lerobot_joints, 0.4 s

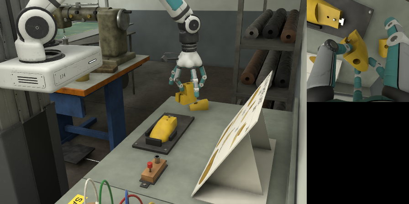R joints -40 39 102 0 39 -8, 477 347 155, 1 0 -100, 66 75 1, 51, tips 0 -33 146, 89 -29 145, 20 27 146, -20 27 146, -90 -29 145. Torso joints 779. Camera 729 -790 568, -31 87 -38, 94 33 -4
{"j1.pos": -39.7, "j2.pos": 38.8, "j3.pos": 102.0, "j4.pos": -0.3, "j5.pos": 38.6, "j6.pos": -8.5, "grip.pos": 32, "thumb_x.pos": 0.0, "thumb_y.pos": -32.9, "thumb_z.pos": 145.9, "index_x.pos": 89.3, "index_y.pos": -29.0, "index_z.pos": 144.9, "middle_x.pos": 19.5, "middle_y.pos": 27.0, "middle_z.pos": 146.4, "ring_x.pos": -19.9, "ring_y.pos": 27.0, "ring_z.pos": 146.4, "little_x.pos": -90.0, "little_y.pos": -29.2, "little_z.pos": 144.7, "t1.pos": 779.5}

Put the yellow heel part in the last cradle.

{"j1.pos": -41.1, "j2.pos": 35.0, "j3.pos": 110.4, "j4.pos": 0.0, "j5.pos": 34.0, "j6.pos": -37.0, "grip.pos": 23, "thumb_x.pos": 0.0, "thumb_y.pos": -7.0, "thumb_z.pos": 132.5, "index_x.pos": 89.7, "index_y.pos": -29.2, "index_z.pos": 145.0, "middle_x.pos": 5.3, "middle_y.pos": 6.9, "middle_z.pos": 135.4, "ring_x.pos": -5.0, "ring_y.pos": 6.9, "ring_z.pos": 135.4, "little_x.pos": -89.9, "little_y.pos": -29.2, "little_z.pos": 144.7, "t1.pos": 779.5}
